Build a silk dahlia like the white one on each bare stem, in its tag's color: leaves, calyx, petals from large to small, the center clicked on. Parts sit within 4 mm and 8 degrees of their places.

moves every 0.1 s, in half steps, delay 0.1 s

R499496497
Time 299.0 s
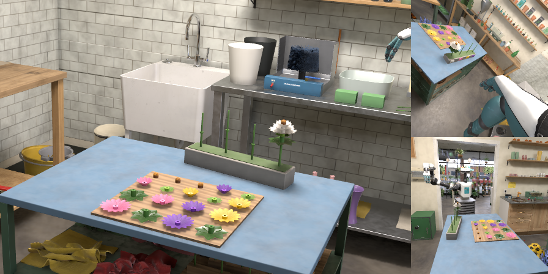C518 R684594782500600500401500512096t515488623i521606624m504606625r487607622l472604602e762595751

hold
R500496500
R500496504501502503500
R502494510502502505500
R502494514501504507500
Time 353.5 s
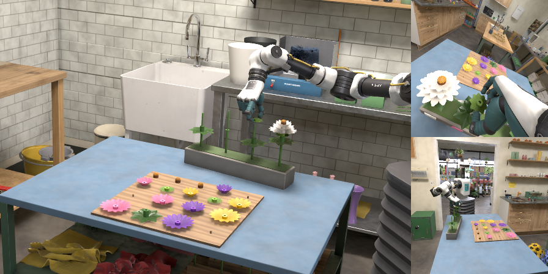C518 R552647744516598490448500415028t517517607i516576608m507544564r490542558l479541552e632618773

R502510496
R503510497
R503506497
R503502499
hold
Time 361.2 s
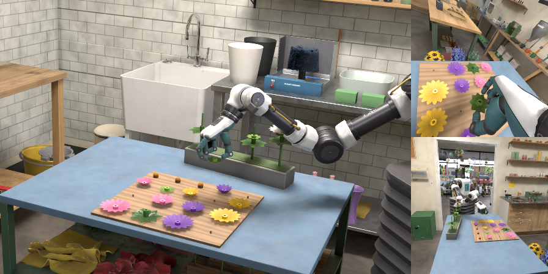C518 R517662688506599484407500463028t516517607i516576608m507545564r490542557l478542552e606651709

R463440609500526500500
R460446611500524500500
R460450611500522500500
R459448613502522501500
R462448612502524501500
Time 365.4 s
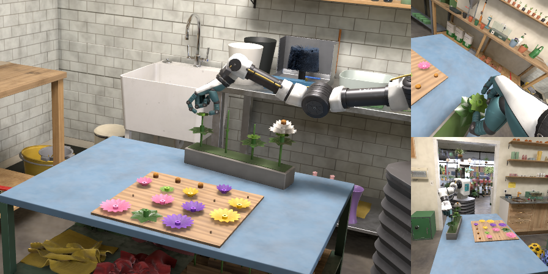C518 R506653771495598479403500523028t516517607i516576608m507545564r490542557l478542552e603624742

R505538498
R505528498t499503499i501496499
R505516498t499501500i500499500
R503504497499498502500t500499500i500501500
Rt499497502i499504502
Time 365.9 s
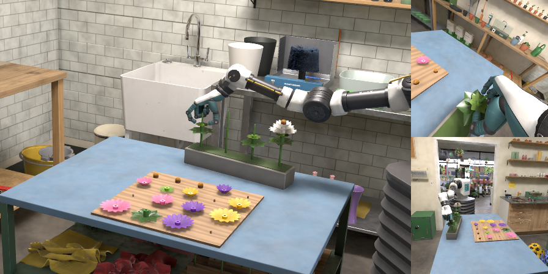C518 R506662771495598479403500523028t516517607i516576608m507545564r490542557l478542552e605628742

R505498498500498500500t499495504i499506505
Rt499494506i499506507m500499504r500499504l500500502
Ri500503504m500500506l501498505
Rm500500506l500499503
R506494496m500500506r500500502
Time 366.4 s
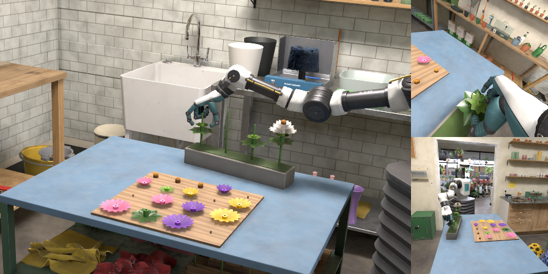C518 R506663771495598479402500522038t515511613i515583614m507544568r490541560l478541554e605628742

R506490496r500500502l501499503
R505474498l501498503
R505452498r500500502
R505426498m500500501r500500502l500500502
R502416490t501505495i501494493r500499503
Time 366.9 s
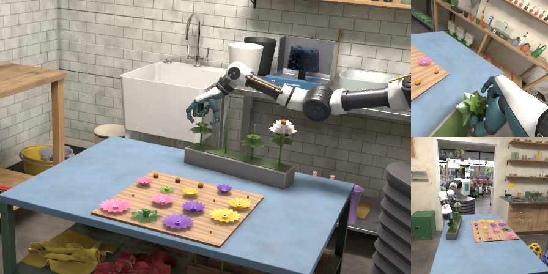C518 R506658771495598479402500522038t515510613i515583614m507544573r490541563l479538558e604626742

R484432462t502512493i501488493
R464460426500502500500t502512494i501489495
R447488396503502499500t501509497i501491499
R439502384t500502499
R448520379503502499500
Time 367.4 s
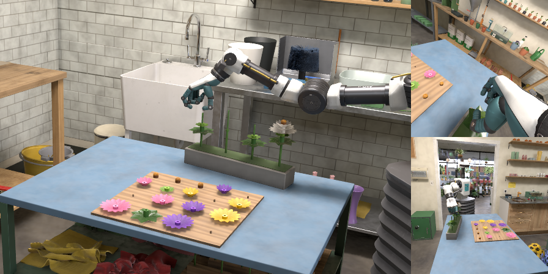C518 R499646759495598479403500523019t517523607i517570608m507544574r490540566l478539559e597618732

R459534378t500499500
R480556385503504499500t501503500
R497572391t500499500i500499500
R514588398502502501500t500502499i500497499m500500498r500500498l500500499
R521592406502502501500i500499500m499500500r501500500l501500500
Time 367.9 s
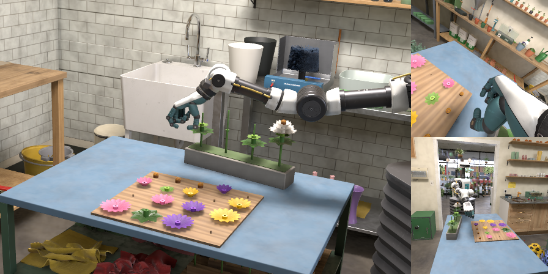C518 R490657729496598481403500525016t517524607i517568608m507544574r490540566l479539559e593623714

R525594408t500504499i500497499m500500498r500500498l501500499
R522586413502502501500t501501500i500502500m500500501r500500501l500500501
R518566431
R515546452t500500501l500500501
R508520477500500500500
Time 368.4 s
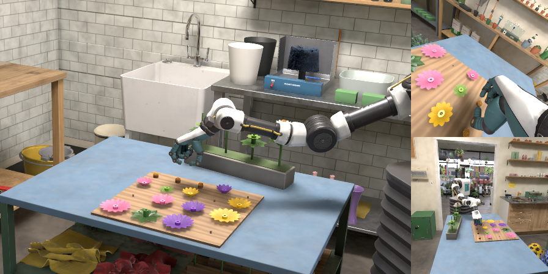C518 R494680708495598483404500526014t517526606i517567607m506544574r490540566l478539560e601643704

R504506491
R503496499
hold
hold
B502502499
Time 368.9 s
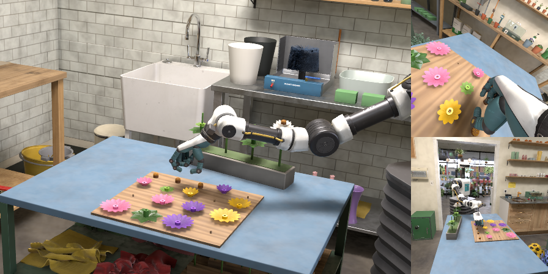C518 R495683705495598483404500526014t517526607i517568607m506544574r490540566l479539560e601645703

B506508498
B513516496
B520525495
B528533493
B533540491
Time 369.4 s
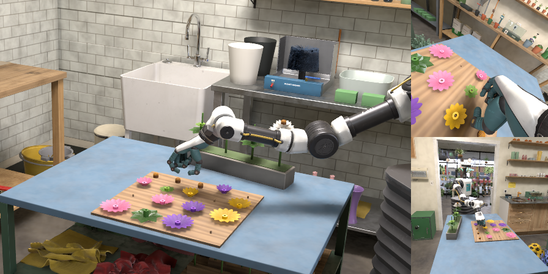C518 R493683699495598483404500528014t517526607i517568607m506544574r490540566l479539560e599645696

B538544489
B541549488
B544552488
B544553488
B545553488
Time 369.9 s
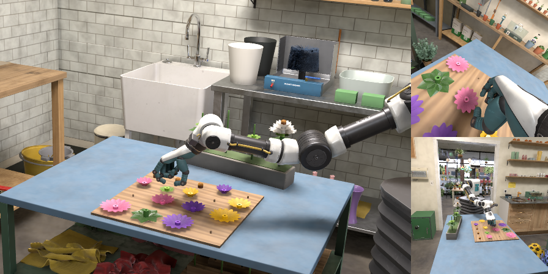C518 R483683676494598483405500531014t517526607i517568607m506544574r490540566l479539560e590644671

B544552488
B541548489
B537544490
B532539491
B526532492
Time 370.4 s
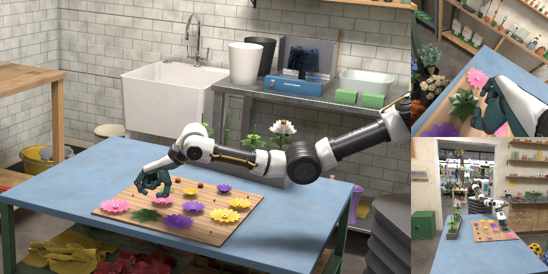C518 R472683655494598484406500535014t517526607i517568607m506544574r490540566l479539560e578645644

B521525494
B514516496
B507508498
hold
hold
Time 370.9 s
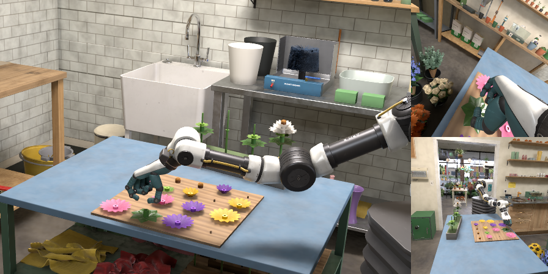C518 R467683645493598484407500537014t517526607i517568607m506544574r490540566l479539560e573645632

hold
hold
hold
hold
hold
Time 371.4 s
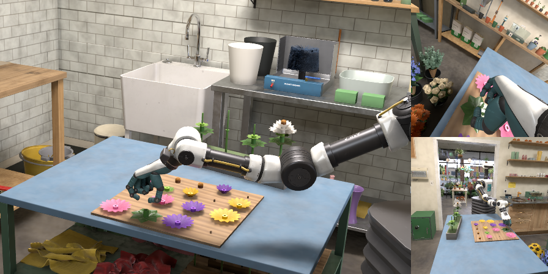C518 R467683646493598484407500537014t517526607i517568607m506544574r490540566l479539560e572645632

hold
R510508516500502500500
R514522526500504500500
R513534524
R507536508
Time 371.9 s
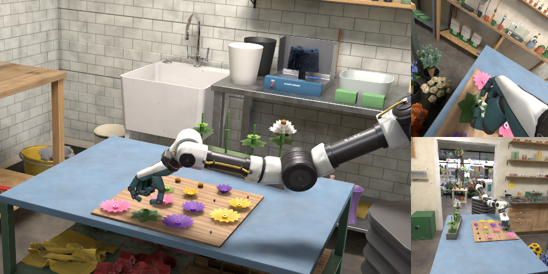C518 R468686648493598484408500538014t517526607i517568607m506544574r490540566l479539560e573646634

R503532499
R504526495t500505500i500496501
R503514497500498500500
Ri500495500
R503498499i501494500
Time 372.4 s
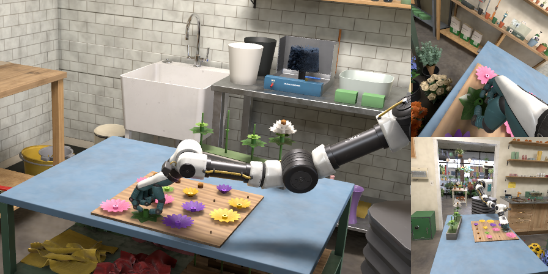C518 R469694649494598484407500538009t517530607i517565608m506544574r490540566l479539560e574647634

R503496499500502500500i501494500
Rt501501500i501495500
Rt500501500i500499500
R503496497t500501499i500498499r500500499l500500499
Rt500503497i500496497m500500497r500500497l500500497
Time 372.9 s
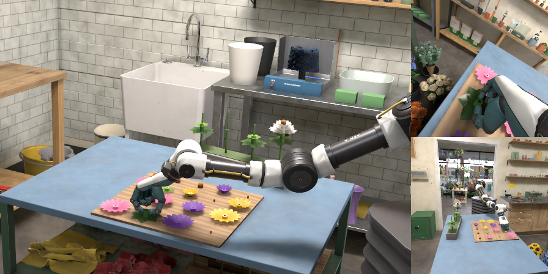C518 R469694650493598484408500538005t518531607i518559609m506544574r490540566l479539560e574646634

Rl501500497
Rt501504498i501494497m500500497r500500497
Rm500500497r500500497l501501497
R501494498i501494498m500500497
Rm500500497r500500497
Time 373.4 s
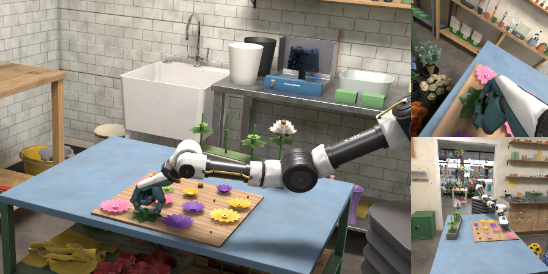C518 R469694650494598484408500538003t518533606i518559608m507544570r490540562l479540556e574647633

Rt499504498m500500497r500500497l500500498
R503496497m500500497l500500498
Rm500500497r500501497l500500498
Rm500500497l500501498
R503486497i501493497
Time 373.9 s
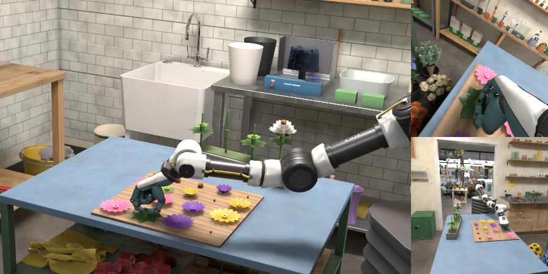C518 R468694650493598484408500538003t518533606i518559608m507544566r490540558l479540553e574646633

R503466497m500501498r500501499
R512446512502504501500l500501499
R524434538502512501500t500505497r499501499
R543434568500522500500i501493496r499501499
R553434590500530500500r499502499
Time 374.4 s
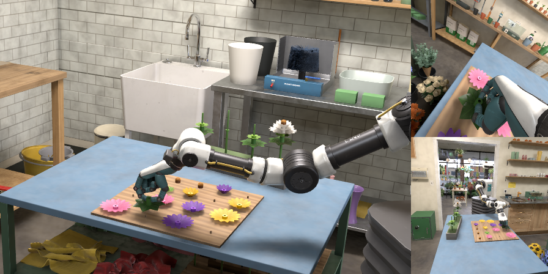C518 R471684654492599485410500543004t518533606i518559608m507545563r490542556l478542551e575648636

R562436604500534500500
R563436602498536499500
R565436603498536499500
R563436602500536500500
R562436604501536498500
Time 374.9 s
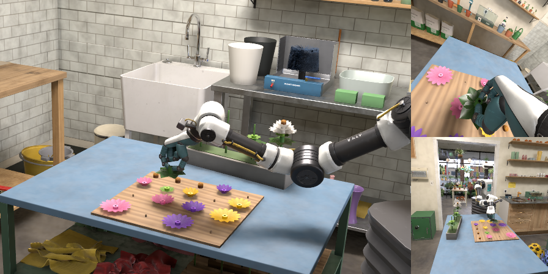C518 R484670677488598486425500566004t518533606i518559608m507545563r490543556l478542551e584651654

R562434604501536498500
R562434604501534498500
R562436604500534500500
R564434604500536500500
R564434604500536500500
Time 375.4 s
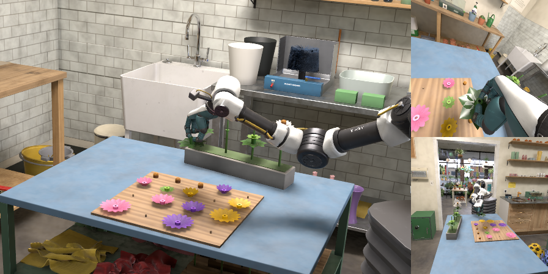C518 R501653707484598491451500587004t518533606i518559608m507545563r489543556l478542551e591643673

R563436602500536500500
R564434604501536498500
R562440599501538498500
R562450599500542500500
R561468601500542500500
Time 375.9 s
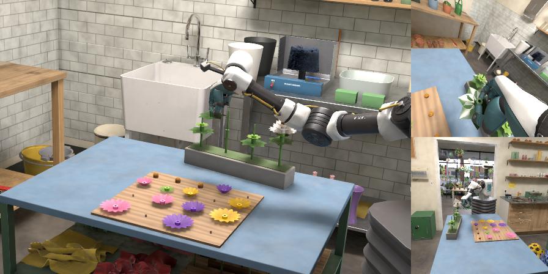C518 R516639734483598496482500598004t518533606i518559608m507545563r489543556l478542551e596630686

R564484604502534501500
R557500592503524499500
R545510569503518499500
R526512539500512500500
R514504513
